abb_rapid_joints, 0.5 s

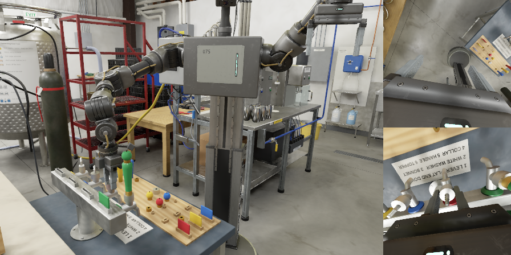R joints 70 28 -85 61 -77 -13 148, 593 -292 192, 0 0 -100, 46 89 0, 33. L joints -29 146 38 90 -84 47 126, 493 397 671, 0 0 -100, 0 -100 0, 110. Torso joints 919. Base. Camera 1350 267 655, -92 -30 -26, -31 95 1
T_ROB_R: MoveAbsJ [69.8,27.5,-85.5,60.7,-76.7,-13.0,148.4], vmax, fine, tool0;
T_ROB_R: g_MoveTo 33.5;
T_ROB_L: MoveAbsJ [-29.0,146.5,38.4,89.7,-83.6,46.8,125.8], vmax, fine, tool0;
T_ROB_L: g_MoveTo 110.0;
Set_torso [918.5];
Set_base [0.0,0.0,0.0];

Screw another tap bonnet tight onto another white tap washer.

T_ROB_R: MoveAbsJ [70.0,27.6,-85.3,61.1,-77.1,-13.1,148.9], vmax, fine, tool0;
T_ROB_R: g_MoveTo 43.5;
Set_base [0.1,0.0,0.0];
